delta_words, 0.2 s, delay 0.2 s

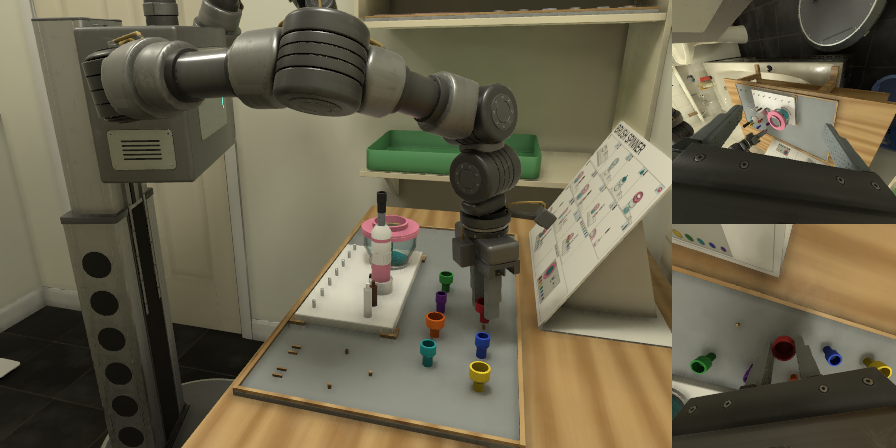R 219 388 689, 9 100 1, 21 0 -98, 29. L -46 109 1209, -7 80 -59, 53 53 66, 110. Base. Camera 440, -1 35 94, 100 2 0

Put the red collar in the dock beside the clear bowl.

R left 21 up 78 away 33 close 7 L right 0 B500500500
